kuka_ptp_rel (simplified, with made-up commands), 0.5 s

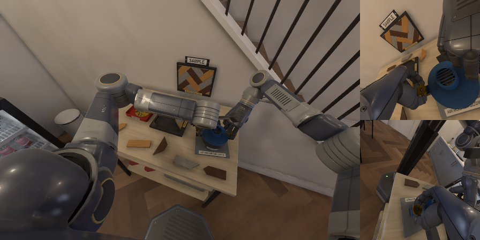R joints 14 88 -84 47 118 -110 -114, 502 -85 115, 0 0 -100, -90 44 0, 22, tips 15 26 124, 24 65 126, 6 62 125, -10 40 66, -22 39 60. L joints 22 94 -91 108 57 -97 104, 468 64 115, 0 0 -100, -94 -34 0, 23, tips 14 -26 125, 24 -64 126, 6 -64 126, -10 -40 66, -21 -39 59. Torso joints 497. Base. Head 20 47. Camera 109 28 558, 64 23 -73, 34 -94 0

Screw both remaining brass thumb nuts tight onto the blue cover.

R: PTP_REL {A1 15.89, A2 -1.53, A3 0.66, A4 19.78, A5 2.04, A6 24.17, A7 36.68}
R: GRIP(5.4)
R: SET_thumb({thumb_x 1.4, thumb_y 10.1, thumb_z -3.2})
R: SET_index({index_x -0.8, index_y -4.9, index_z -1.6})
R: SET_middle({middle_x 0.0, middle_y -3.9, middle_z -1.8})
R: SET_ring({ring_x 0.1, ring_y -0.1, ring_z -5.7})
R: SET_little({little_x 1.0, little_y 1.1, little_z -4.9})
L: PTP_REL {A1 16.28, A2 0.52, A3 -0.18, A4 5.00, A5 4.25, A6 30.37, A7 -42.25}
L: GRIP(6.6)
L: SET_thumb({thumb_x 0.2, thumb_y -8.4, thumb_z -3.0})
L: SET_index({index_x -0.5, index_y 4.6, index_z -0.9})
L: SET_middle({middle_x 0.0, middle_y 3.5, middle_z -1.7})
L: SET_ring({ring_x 0.1, ring_y 0.4, ring_z -5.3})
L: SET_little({little_x 0.6, little_y -0.4, little_z -3.9})
